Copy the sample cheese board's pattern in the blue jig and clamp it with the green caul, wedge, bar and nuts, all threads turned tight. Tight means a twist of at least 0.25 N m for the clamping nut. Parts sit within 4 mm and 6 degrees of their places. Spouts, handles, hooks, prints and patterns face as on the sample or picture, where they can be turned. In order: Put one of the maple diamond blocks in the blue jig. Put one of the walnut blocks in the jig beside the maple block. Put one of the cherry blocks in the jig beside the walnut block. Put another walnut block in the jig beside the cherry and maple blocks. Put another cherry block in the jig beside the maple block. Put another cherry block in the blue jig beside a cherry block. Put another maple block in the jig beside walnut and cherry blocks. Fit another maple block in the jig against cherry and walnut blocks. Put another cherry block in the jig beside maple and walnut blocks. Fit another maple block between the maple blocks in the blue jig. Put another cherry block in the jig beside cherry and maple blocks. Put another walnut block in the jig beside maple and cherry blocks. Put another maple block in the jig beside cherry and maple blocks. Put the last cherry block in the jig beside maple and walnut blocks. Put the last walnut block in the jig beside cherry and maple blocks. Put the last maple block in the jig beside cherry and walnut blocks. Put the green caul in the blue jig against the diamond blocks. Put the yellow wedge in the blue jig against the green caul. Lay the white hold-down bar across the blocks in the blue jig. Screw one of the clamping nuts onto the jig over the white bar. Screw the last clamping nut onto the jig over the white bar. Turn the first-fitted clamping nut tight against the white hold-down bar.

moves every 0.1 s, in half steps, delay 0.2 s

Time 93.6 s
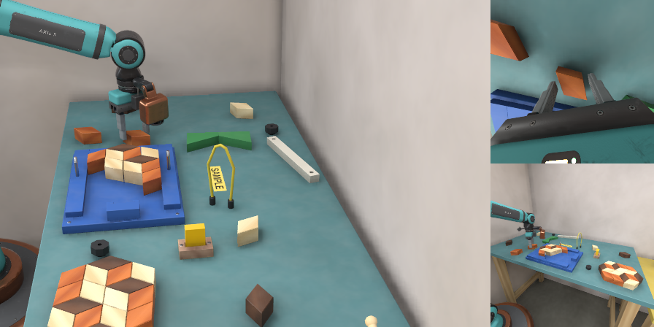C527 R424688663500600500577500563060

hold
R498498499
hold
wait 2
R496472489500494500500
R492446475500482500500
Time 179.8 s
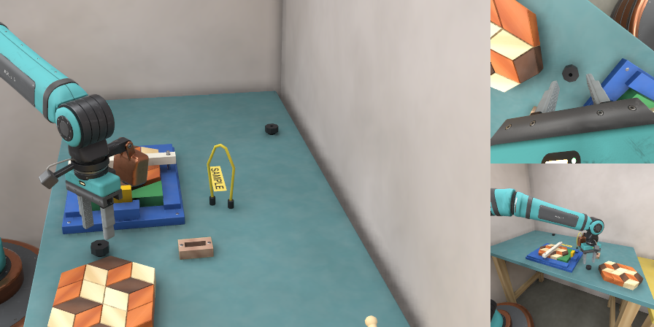C527 R426682532500600500423500564053

hold
hold
R498522501
R498544504
R498558504
R497554503
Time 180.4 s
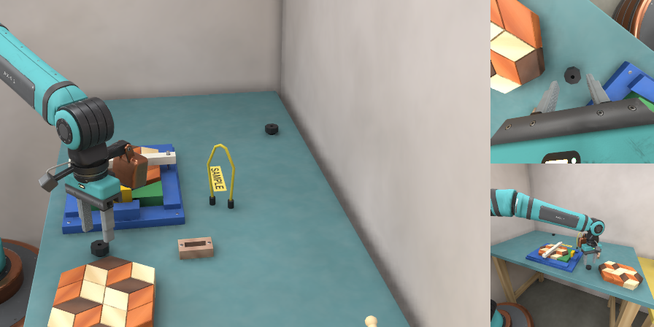C527 R426683531501600500422500563053

R498536501
R497518500
hold
R497500503498500501470
hold
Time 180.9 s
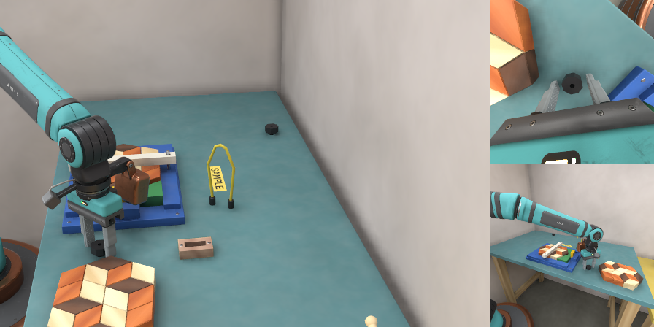C527 R426692531500600500422500563053

R498498501
R498496501500500500500
hold
hold
R497470503500498500500
R500440510500494500500
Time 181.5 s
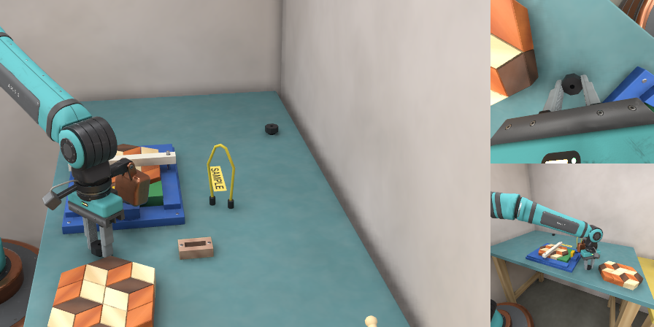C527 R426692531500600499422500563033

R510406538500478500500
R522390569500458500500
R533384598500440500500
R537386618500428500500
R542400630502420499500
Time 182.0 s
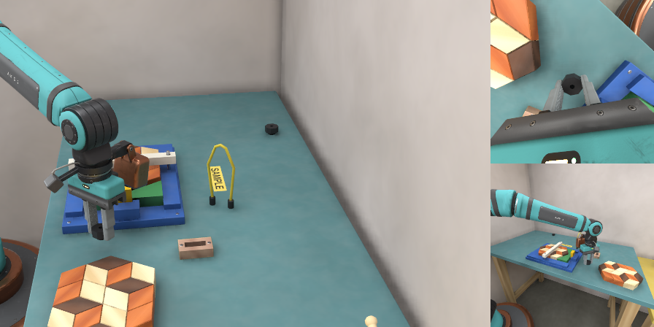C527 R428682535500600499417500556033

R546416642502414499500
R549440648502410499500
R550460653500408500500
R551480654500406500500
R551492656502406500500
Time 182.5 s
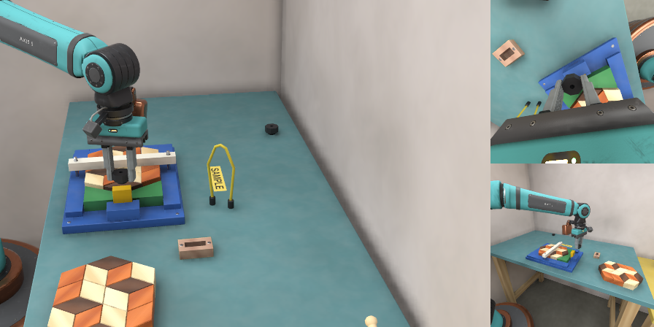C527 R436664559500600499400500508033

R552500656502406500500
R551504656502406501500
R549510649500410500500
R545518637501416498500
R534530604501436498500
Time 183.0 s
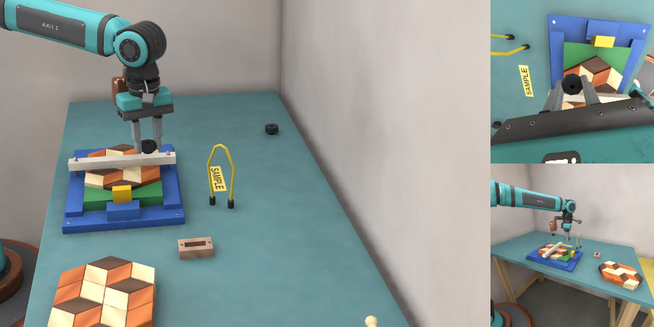C527 R446662588500600499414499450033

R522540570503458500500
R510538536503478500500
R502528516
R499514506
hold
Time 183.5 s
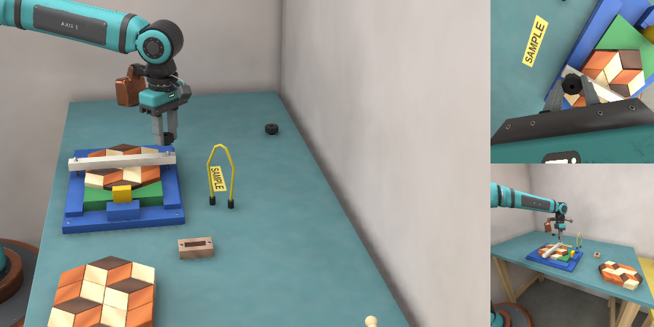C527 R452667607500600500441500420033

hold
hold
hold
R498506501497500500500
R498514501
R498518501
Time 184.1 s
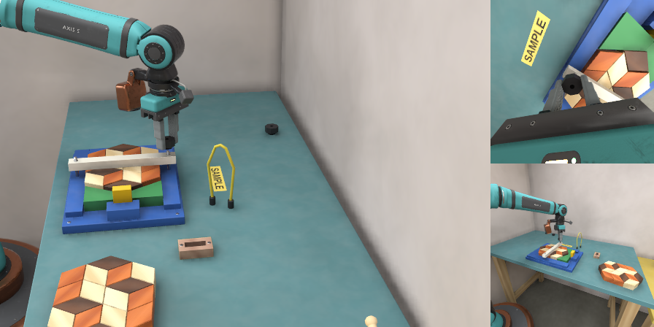C527 R453669608500600500442500419033

R498516501
R498510501
R498506501
hold
hold
